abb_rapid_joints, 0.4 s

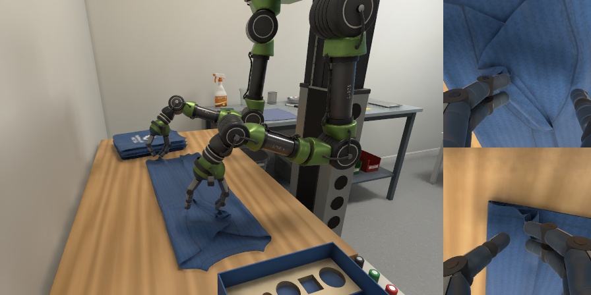R joints 19 -2 109 -150 65 -38, 530 -304 854, 18 5 -98, -94 -29 -18, 16, tips 0 -17 145, 12 16 146, -12 16 146. L joints -5 -14 125 8 -74 168, 416 177 860, -5 1 -100, 95 -30 -5, 72, tips 0 73 145, 12 -17 147, -12 -16 147. Torso joints 633. Base. Camera 593 803 1284, -30 -89 -35, -95 32 0
T_ROB_R: MoveAbsJ [18.5,-2.2,109.0,-150.5,65.2,-37.8], vmax, fine, tool0;
T_ROB_R: g_MoveTo 16.3;
T_ROB_R: Set_thumb [0.0,-17.1,145.5];
T_ROB_R: Set_index [11.5,16.2,146.5];
T_ROB_R: Set_middle [-11.5,16.4,146.5];
T_ROB_L: MoveAbsJ [-5.2,-14.0,124.7,8.0,-74.3,167.8], vmax, fine, tool0;
T_ROB_L: g_MoveTo 72.5;
T_ROB_L: Set_thumb [0.0,73.1,145.4];
T_ROB_L: Set_index [11.5,-16.6,147.1];
T_ROB_L: Set_middle [-11.5,-16.3,146.5];
Set_torso [632.7];
Set_base [0.0,0.0,0.0];

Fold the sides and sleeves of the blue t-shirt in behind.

T_ROB_R: MoveAbsJ [18.8,-3.1,105.5,-149.2,61.4,-40.5], vmax, fine, tool0;
T_ROB_R: g_MoveTo 16.2;
T_ROB_R: Set_thumb [0.0,-16.9,145.4];
T_ROB_R: Set_index [11.5,16.8,147.0];
T_ROB_R: Set_middle [-11.5,16.8,146.9];
T_ROB_L: MoveAbsJ [-5.4,-15.0,121.2,8.0,-69.9,167.4], vmax, fine, tool0;
T_ROB_L: Set_thumb [0.0,73.4,145.3];
T_ROB_L: Set_index [11.5,-17.3,146.3];
T_ROB_L: Set_middle [-11.5,-16.6,146.9];
